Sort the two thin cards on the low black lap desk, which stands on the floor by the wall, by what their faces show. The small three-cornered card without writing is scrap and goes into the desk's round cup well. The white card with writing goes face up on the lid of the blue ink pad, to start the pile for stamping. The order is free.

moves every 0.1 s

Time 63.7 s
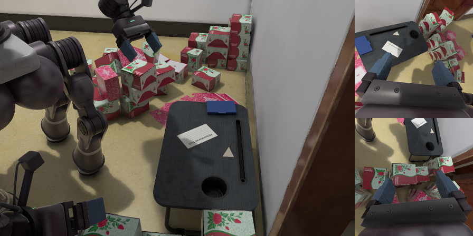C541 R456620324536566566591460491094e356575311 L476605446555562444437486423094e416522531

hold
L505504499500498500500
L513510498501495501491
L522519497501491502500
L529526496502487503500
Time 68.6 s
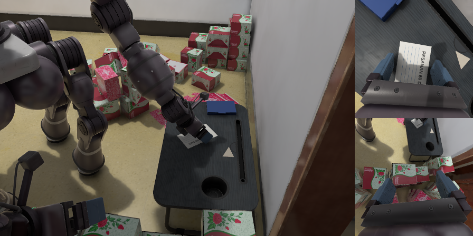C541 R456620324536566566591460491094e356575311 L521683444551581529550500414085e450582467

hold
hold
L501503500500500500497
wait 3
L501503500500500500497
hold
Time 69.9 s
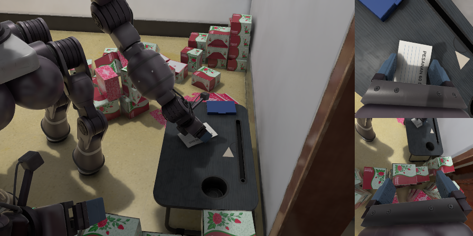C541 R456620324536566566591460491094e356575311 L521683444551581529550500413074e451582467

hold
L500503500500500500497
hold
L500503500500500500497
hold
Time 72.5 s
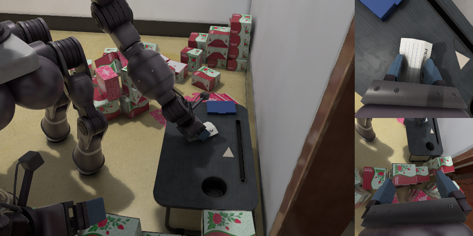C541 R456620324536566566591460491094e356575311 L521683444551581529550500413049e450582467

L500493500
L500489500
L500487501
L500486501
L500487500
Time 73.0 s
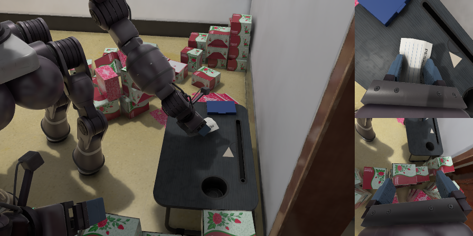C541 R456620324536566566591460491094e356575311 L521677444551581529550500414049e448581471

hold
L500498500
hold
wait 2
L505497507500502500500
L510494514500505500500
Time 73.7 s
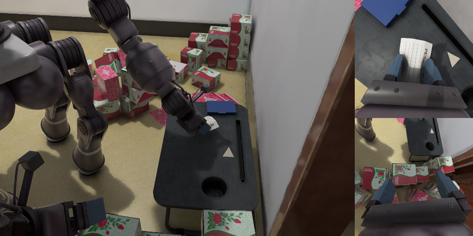C541 R456620324536566566591460491094e356575311 L521676444551581529550500413049e448581473

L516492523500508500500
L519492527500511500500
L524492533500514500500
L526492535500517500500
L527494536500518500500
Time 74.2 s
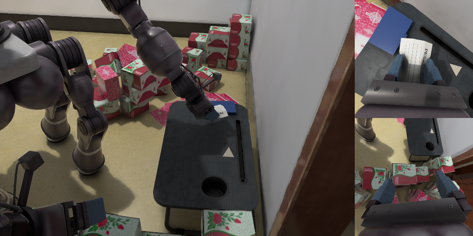C541 R456620324536566566591460491094e356575311 L530672457555581520534500406049e455574487

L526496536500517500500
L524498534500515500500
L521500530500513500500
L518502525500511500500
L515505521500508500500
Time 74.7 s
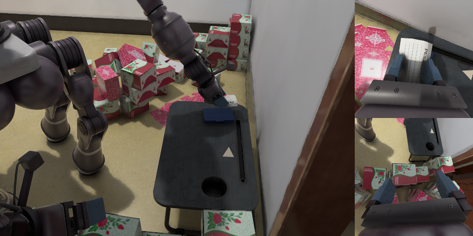C541 R456620324536566566591460491094e356575311 L543671475559581503505500400049e466566496

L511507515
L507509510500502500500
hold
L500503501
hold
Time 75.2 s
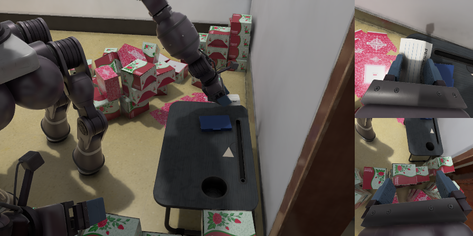C541 R456620324536566566591460491094e356575311 L546674480559581500501500400049e470566493

hold
hold
L498496494
L495492486500499500500
L492490476500498500500e490500506
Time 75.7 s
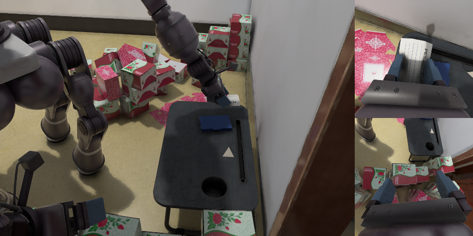C541 R456620324536566566591460491094e356575311 L545672476559581501502500400049e469566495

L489492470500498500500
L487495467500498500500
L489498468500498500500
L490503471500498500500
L492507476500498500500
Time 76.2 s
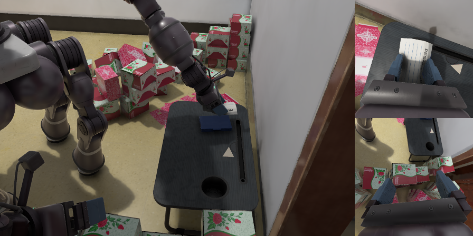C541 R456620324536566566591460491094e356575311 L539671461559581503505500400049e464569493

L494510485
L497510491
L498508497
hold
hold
hold
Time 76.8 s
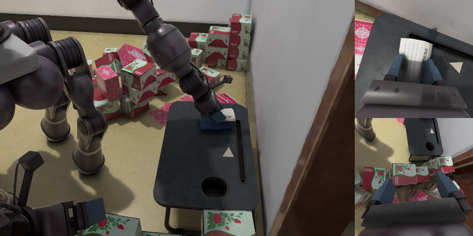C541 R456620324536566566591460491094e356575311 L538674457559581504506500400049e463572488

L500505500
L500509500
L500511499
L499509500500500500538
L499506499
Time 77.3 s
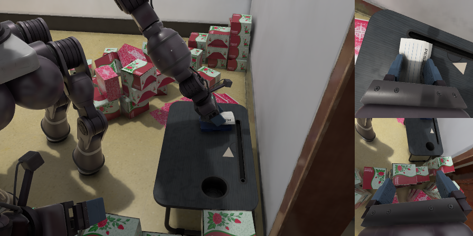C541 R456620324536566566591460491094e356575311 L538678457559581503506500400049e463574484

L500503501
hold
hold
hold
hold
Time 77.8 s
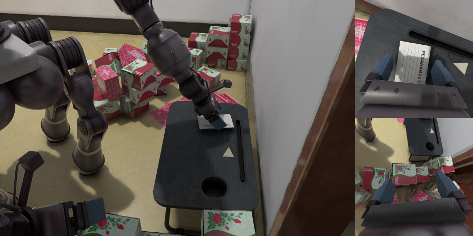C541 R456620324536566566591460491094e356575311 L538679457559581504506500400087e463574483

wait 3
L501492496
L501484491501501500500
L503480482503506498500
L504483475505512496464
L506486471507515495500e502501496
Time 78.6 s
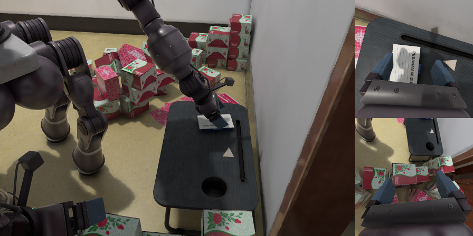C541 R456620324536566566591460491094e356575311 L539672451561579502498504400087e464572487

L505491470507516494500e503503492
L505495470507516494500e505503490
L505498472507517494500e507503490
L505498473508516495500e507503489
L505500473508516495500
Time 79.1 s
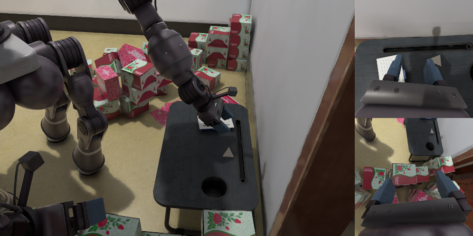C541 R456620324536566566591460491094e356575311 L542669436568573493471518406051e467574482

L505502472507516494500
L504505472507517494500
L504508471507516495500
L505511471506515496500
L503515478505510497500
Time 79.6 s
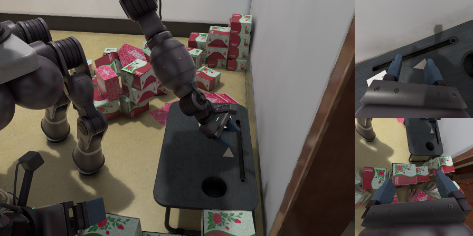C541 R456620324536566566591460491094e356575311 L545672422571568482449533421051e471576472

L501516487503505498500
L500511494501502499500
hold
hold
hold
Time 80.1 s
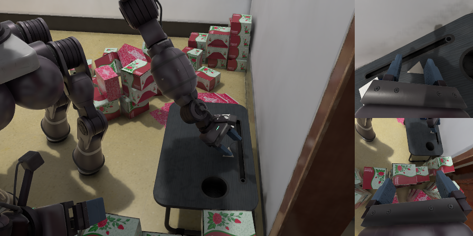C541 R456620324536566566591460491094e356575311 L545676418572567481446536424051e472578465

hold
L500501501500500500460
L501503501500500500460
L501505502500500500460
L502505502
L501505502500500501460
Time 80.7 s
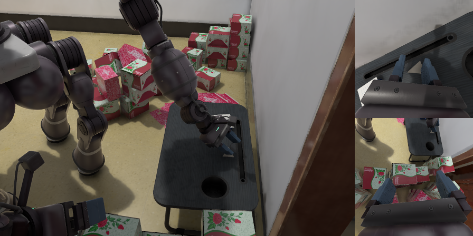C541 R456620324536566566591460491094e356575311 L545678419572567481446536424031e472578463

L502505501500500501469
L501505502
L502505502
L501505502
L501506501
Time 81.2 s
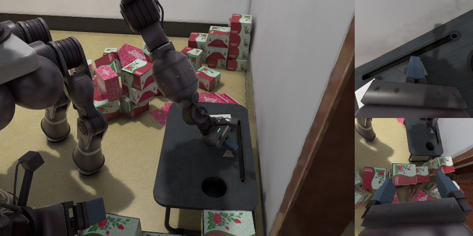C541 R456620324536566566591460491094e356575311 L546680420571568480445536424000e473579460

L500506500
L500506499
L499506500
L500507500
L500500500
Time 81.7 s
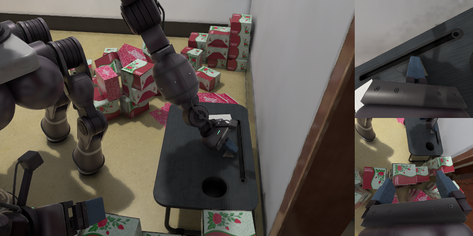C541 R456619324536566566591460491094e356575311 L546682420571567480445536424000e475579456

hold
hold
L501500499
hold
hold
hold
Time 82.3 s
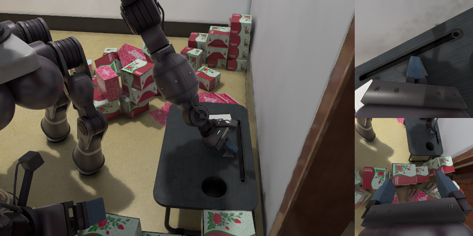C541 R456620324536566566591460491094e356575311 L546682420571568480445536424000e474579457

L500501500
hold
hold
L500502500
hold
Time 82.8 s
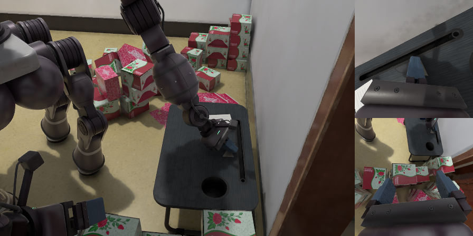C541 R456620324536566566591460491094e356575311 L546682420571567480445536424000e474579457

hold
hold
L499502498
L497502494
L494501488
L490501480
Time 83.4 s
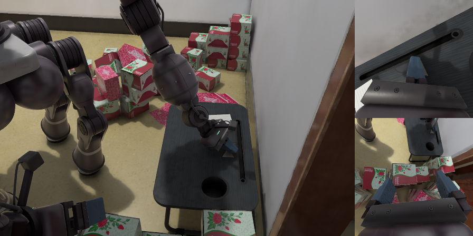C541 R456620324536566566591460491094e356575311 L546682418571567481446537425000e474579457

L489501476
L489501473
L488501472
L488501472
L488501473
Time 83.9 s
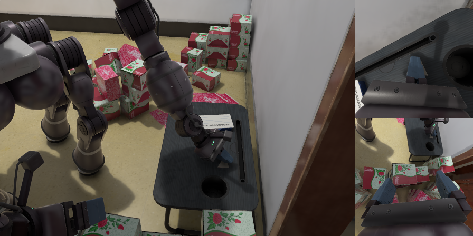C541 R456620324536566566591460491094e356575311 L540682407571567481446536424000e471581452

L488501473
L489501474
L489501475
L489502476
L491502478
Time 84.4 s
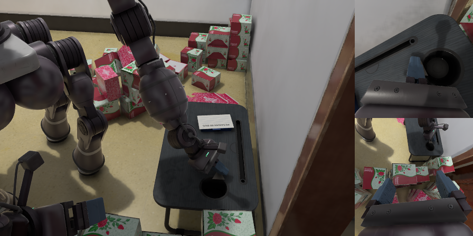C541 R456620324536566566591460491094e356575311 L535682395572567481446537424000e468582445

L490503477
L492504481
L494503485
L495501487
L496501491
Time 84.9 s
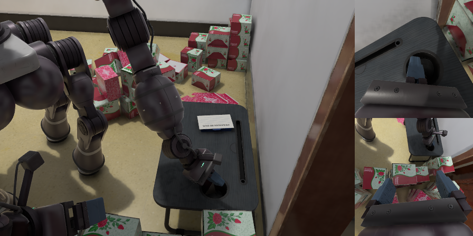C541 R456620324536566566591460491094e356575311 L531683386571567480445536424000e468582437

hold
hold
hold
hold
hold
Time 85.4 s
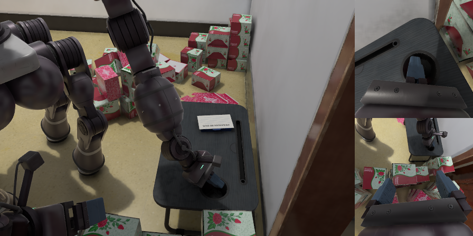C541 R456620324536566566591460491094e356575311 L531683385571567480445536424000e468582436

hold
hold
hold
hold
hold
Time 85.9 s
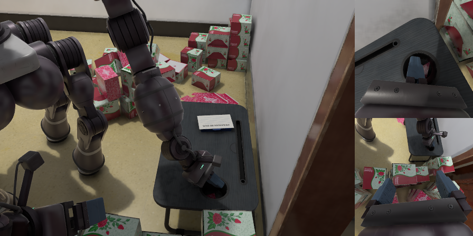C541 R456620324536566566591460491094e356575311 L531683385571567480445536424000e468582436

hold
hold
hold
hold
hold
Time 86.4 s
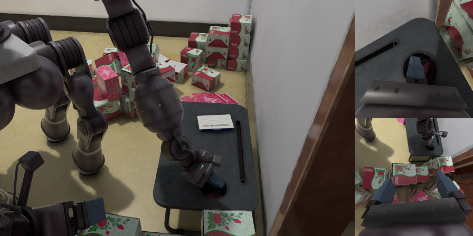C541 R456620324536566566591460491094e356575311 L531683385571567480445536424000e468582436

hold
hold
hold
hold
hold
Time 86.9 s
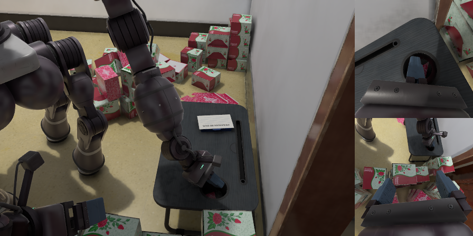C541 R456620324536566566591460491094e356575311 L531683385571567480445536424000e468582436

hold
hold
hold
L499488501
L499476502498499500540
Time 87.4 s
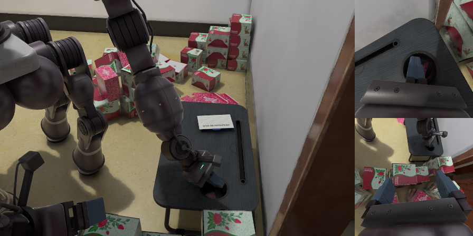C541 R456620324536566566591460491094e356575311 L531682385571567480445536424000e467583438

L499469506493495500540
L499469507489491501540
L497472510486488501540
L497474511485488501540
L496478514485488501540
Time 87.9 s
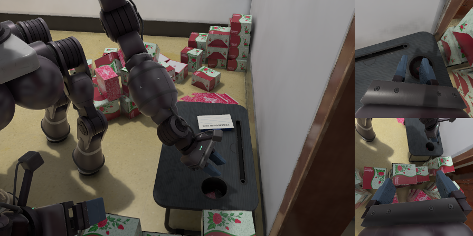C541 R456620324536566566591460491094e356575311 L530667389573565479457520412037e458584456

L496479515486488501540
L495480517487489500540
L495481517488490500527
L496488512
L499495504497498500500
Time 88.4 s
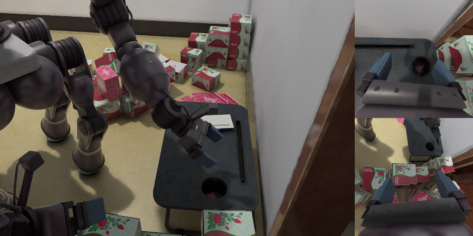C541 R456620324536566566591460491094e356575311 L527658397576562479473500404094e449583466

L500500500
hold
hold
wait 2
L500501499
hold
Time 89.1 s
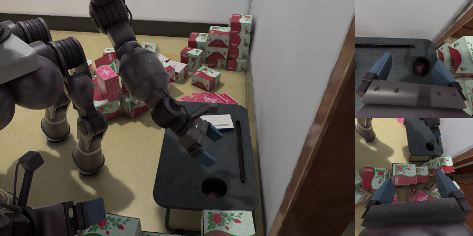C541 R456620324536566566591460491094e356575311 L527658397576561479473500404094e449583466

hold
hold
hold
hold
hold
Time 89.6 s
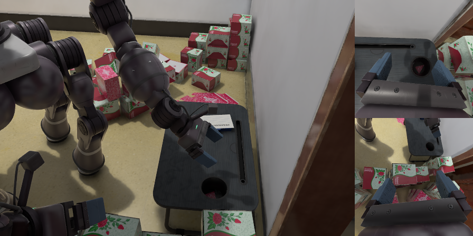C541 R456620324536566566591460491094e356575311 L527658397576561479473500404094e449583466

hold
hold
hold
hold
hold
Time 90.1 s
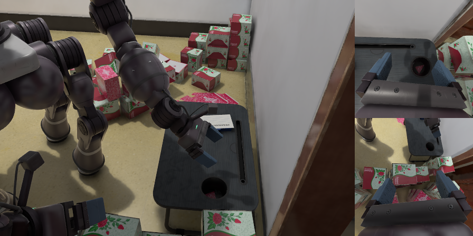C541 R456620324536566566591460491094e356575311 L527658397576561479473500404094e449583466

done
